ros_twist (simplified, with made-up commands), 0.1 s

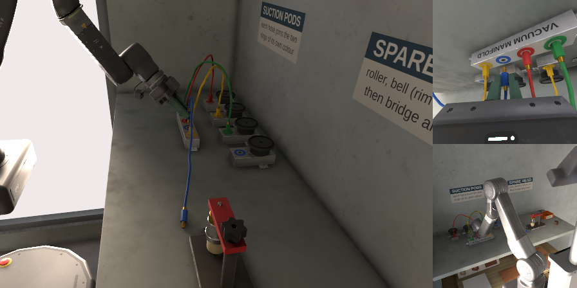R 644 76 85, 65 -31 -70, 43 90 0, 14. Base. Camera 497 -794 483, 24 83 -50, 97 -25 6

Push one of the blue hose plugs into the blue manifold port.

twist: {linear: {x: 0.007, y: 0.003, z: -0.044}, angular: {x: 0.00, y: 0.00, z: 0.00}}
gripper: {position: 0.000}
cmd_vel: {linear: {x: 0.000, y: 0.000}, angular: {z: 0.00}}
